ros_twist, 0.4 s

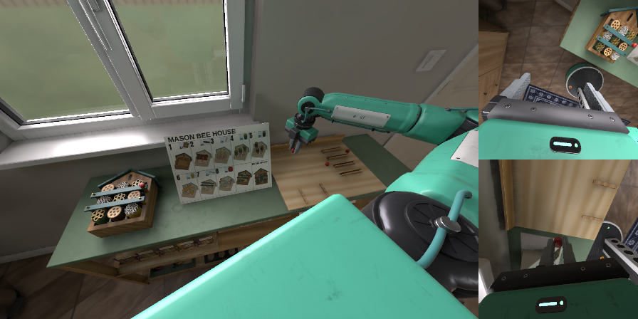R 432 -465 193, 0 -1 -100, -100 -10 0, 16. L 492 506 443, 0 0 -100, 0 -100 0, 110. Base. Head -28 48. Camera 123 -38 655, 59 -32 -74, -48 -88 0

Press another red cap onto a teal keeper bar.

right_twist: {linear: {x: 0.046, y: 0.234, z: 0.001}, angular: {x: 0.00, y: 0.00, z: 0.00}}
right_gripper: {position: 0.000}
left_twist: {linear: {x: 0.000, y: 0.000, z: 0.000}, angular: {x: 0.00, y: 0.00, z: 0.00}}
left_gripper: {position: 0.110}
cmd_vel: {linear: {x: 0.000, y: 0.000}, angular: {z: 0.000}}
head: {pan: 0.00, tilt: 0.00}
